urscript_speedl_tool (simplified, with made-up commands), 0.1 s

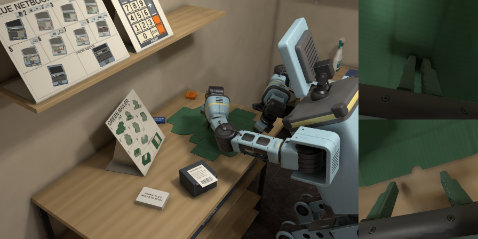R 341 1038 1405, -32 91 24, 63 2 78, 70. L 132 1059 1523, -11 99 7, 80 13 -59, 11. Base. Camera 1075, -1 55 83, 100 2 0

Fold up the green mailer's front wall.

right: speedl(in_tool([-0.029, -0.005, 0.005, -0.05, -0.67, 0.15]), a=5)
right: rq_move(93)
left: speedl(in_tool([0.000, 0.000, 0.000, 0.00, 0.00, 0.00]), a=5)
left: rq_move(228)
set_base([0.000, 0.000, 0.00])
